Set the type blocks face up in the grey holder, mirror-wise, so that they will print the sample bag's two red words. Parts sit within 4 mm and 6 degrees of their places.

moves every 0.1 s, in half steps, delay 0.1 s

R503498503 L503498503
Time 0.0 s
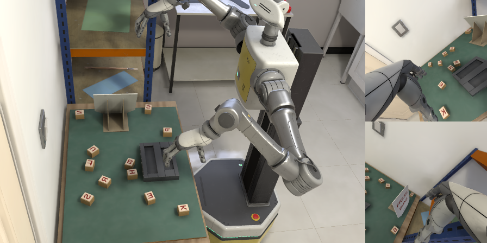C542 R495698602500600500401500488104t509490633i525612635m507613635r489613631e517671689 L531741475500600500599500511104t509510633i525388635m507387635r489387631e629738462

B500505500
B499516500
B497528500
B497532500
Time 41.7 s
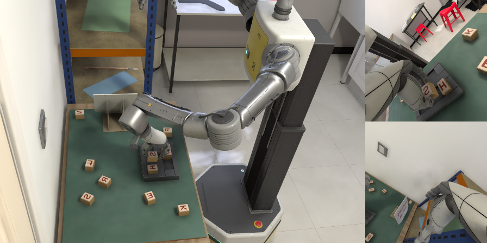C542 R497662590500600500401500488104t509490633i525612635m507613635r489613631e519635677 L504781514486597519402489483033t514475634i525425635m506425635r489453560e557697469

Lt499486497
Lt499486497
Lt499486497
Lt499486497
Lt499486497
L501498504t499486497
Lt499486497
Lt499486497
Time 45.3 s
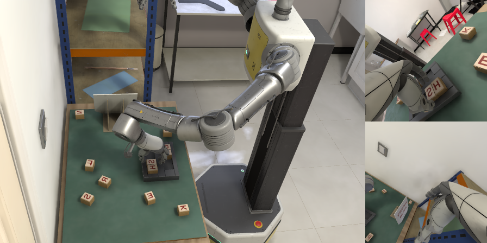C542 R497662590500600500401500488104t509490633i525612635m507613635r489613631e519635677 L503786513496598520401499484050t513483634i525416635m507416636r489456566e553703473

L501472485497472499500
L503488470495452497500r500500503
L504496455492432496500
L506498446492420496500e547486464
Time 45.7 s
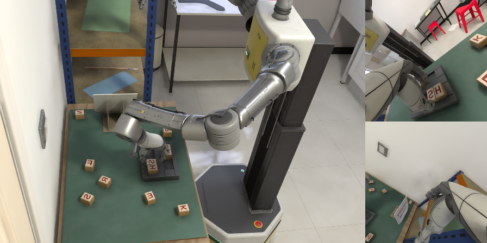C542 R497662590500600500401500488104t509490633i525612635m507613635r489613631e519635677 L503781508493598516408500461050t513482634i525416635m507416636r489456571e557699470

L505496442494416495500e552484465
L503498442494414494500e552484467
L501498445496414493500e550484472
L503504444495414491500e552488473
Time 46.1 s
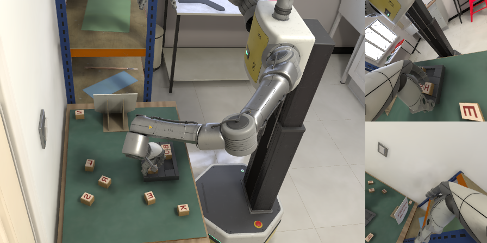C542 R497662590500600500401500488104t509490633i525612635m507613635r489613631e519635677 L503782495491599505447500415050t513482634i525416635m507416636r489457571e568695462

L502504441498414492500e549484476
L505514442499416492500e545492477
L501512443499418492500e545488482
L501514451500426494500e535494485
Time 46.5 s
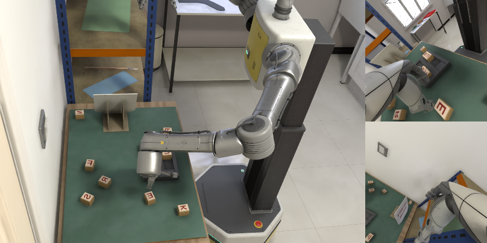C542 R497663590500600500401500488104t509490633i525612635m507613635r489613631e519635677 L504784483496600500505500400050t513482634i525416635m507416636r489457571e578691456

L502510460501440496500e525492492
L505514475501460497500e513502494
L500502487500480500500
L502504499500494500500
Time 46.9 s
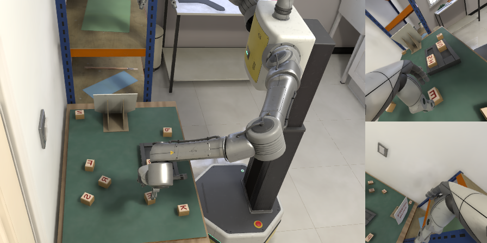C542 R497662590500600500401500488104t509490633i525612635m507613635r489613631e519635677 L504786475500600500542500409050t513482634i525416635m507416636r489457571e585689454

L500496500
hold
hold
hold
L503514503
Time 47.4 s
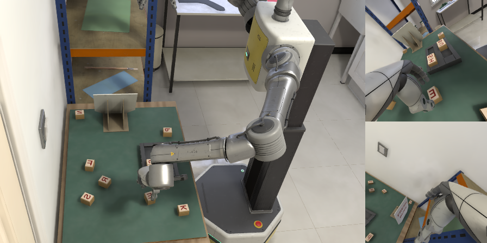C542 R497662590500600500401500488104t509490633i525612635m507613635r489613631e520636677 L504787475500600500543500410050t513482634i525416635m507416636r489457571e585689454

L503528503t500498500i500501500m500502500
L503536503t501495500i500504500m500505500
L501530502i500504500m500505500
L503520501t501496500i500504500m500505500
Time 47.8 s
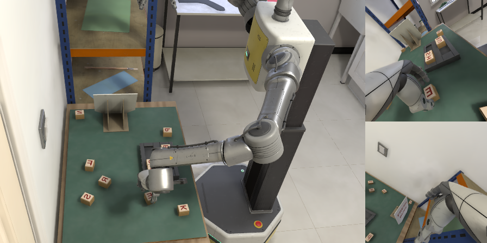C542 R497662590500600500401500488104t509490633i525612635m507613635r489613631e520636677 L504792475500600500543500410045t514479634i525418635m507419636r489457571e584693454

L503510503t501496500i500504500m500505500
Li500504500m500505500
L501496504t501497500i500504500m500505500
L501482502t500501500i500504500m500500499
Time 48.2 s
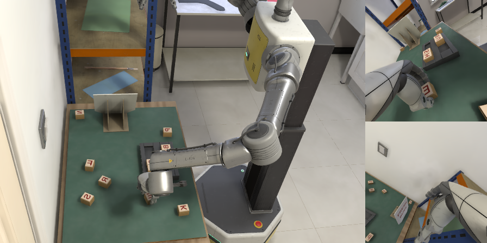C542 R497662590500600500401500488104t509490633i525612635m507613635r489613631e520636677 L504795475500600500543500410036t514476634i525423635m507424636r489457571e583695455

L501464502i500504500m500500499
L501428504500498500500t500498500i500499500m500502499
L503400510500494500500t501491499i500501500m500505500r500500499e519440494
L501386529497478499500t501485497i499503499m500507498r500500497
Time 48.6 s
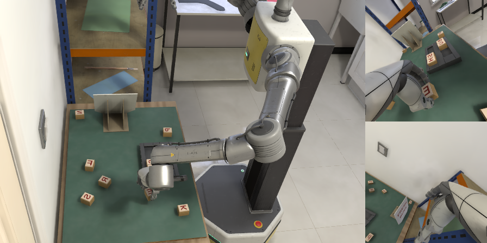C542 R497662590500600500401500488104t509490633i525612635m507613635r489613631e520636677 L504785475500600500544500410036t514477634i526425635m507425635r489457571e585691454

L499396551497462497500t501484497i499507499m500508498
L499426563497452497500t501486497i499507498r500500497e525434500
L497458564497450499500t501486497i500508498m499509497r500500497
L495474564497450499500t501486497i500507498r500500497
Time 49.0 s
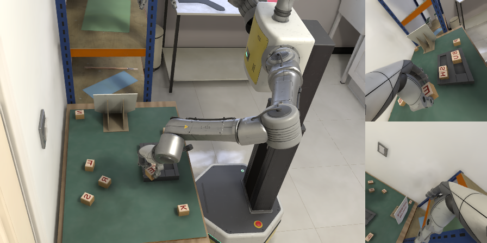C542 R497662590500600500401500489104t509490633i525612635m507613635r489613631e520636677 L503767485502600498566497425033t514475634i525425635m507425635r489457568e592675453

L498484566499450496500t501485497r500500497
L498492568499450496500t501485497i499506499r500499497
L499500570499450498500t501485497r500499497e492546494
L498506572497448499500t501485497r500499497e484572495
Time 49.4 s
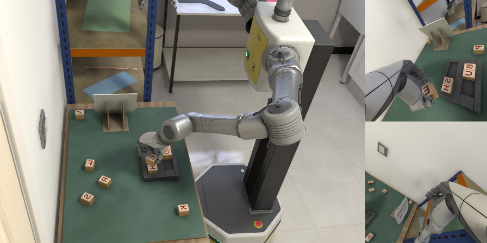C542 R497662590500600500401500488104t509490633i525612635m507613635r489613631e520636677 L502765498506600497588493452033t514475634i526425635m507426635r489456564e593672453

L496526581499436496500t501485497e458596505
L492546593499424496500t501485497r500499498
L492562587499430498500t501485497
L493570569499444498500t501485497r500498499
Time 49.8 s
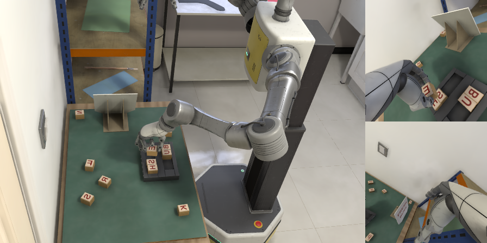C542 R497662590500600500401500488104t509490633i525612635m507613635r489613631e520636677 L501771515510600500599490496033t514475634i525425635m506426635r489455561e586689454

L498556540499468498500t501485497
L502532518500486500500t501485497
L504512505t501485497
Lt501485497
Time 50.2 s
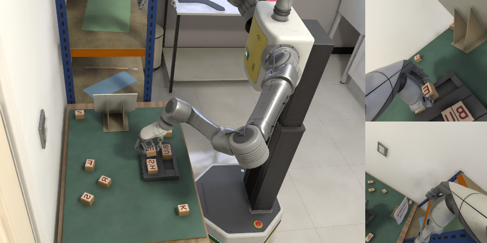C542 R497662590500600500401500488104t509490633i525612635m507613635r489613631e520636677 L501781522510599502598489517033t514475634i525425635m506426635r489453560e576704458

Lt501485497
Lt500485497
Lt500485497
Lt500485497
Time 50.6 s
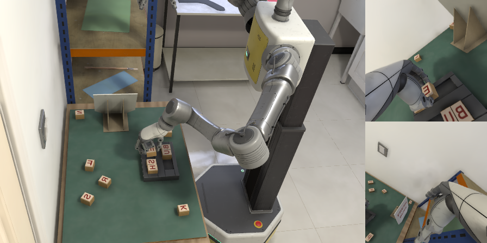C542 R497662590500600500401500488104t509490633i525612635m507613635r489613631e520636677 L501781522510599502598490516033t514475634i525425635m506426635r489453560e576705459

L503500501497500499500t500485497
L501514504491502499500t500485497
L500526506485504499500t500485497
L500532506t500485497
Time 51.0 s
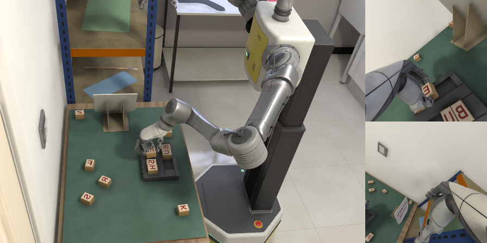C542 R497662590500600500401500488104t509490633i525612635m507613635r489613631e520636677 L501783522511599498598489516033t514475634i525425635m506426635r489453560e575705459

L501526504t500485497
L503516501499500503500t500485497
L501506497497500505500t500485496m500509497
L504504499497500509500t500485496
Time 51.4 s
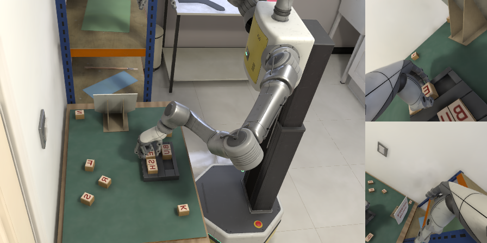C542 R497662590500600500401500488104t509490633i525612635m507613635r489613631e520636677 L500788522510599494598491516033t514475634i525425635m506426635r489453560e573710461

L506506500497500516500t500485497e512516498
L508508499498500513500t500485497
L508508499499500509500t500485497
Lt500485497
